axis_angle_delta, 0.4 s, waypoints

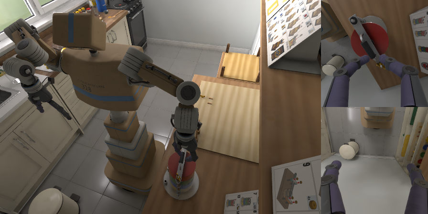R 344 -29 393, 0 0 -100, 0 100 0, 126, tips 0 -74 146, 0 74 147. L 331 542 300, 1 0 -100, 40 92 1, 18, tips 0 17 146, 0 -17 147. Base. Camera 660 604 957, -62 -26 -74, -32 95 -7

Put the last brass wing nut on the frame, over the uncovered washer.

right position: 0.0 0.0 0.0
left position: -13.9 1.3 -0.3; rotation: 0.00 0.02 -1.00 26.1; gripper: 1.8; index: 0.0 0.0 0.0
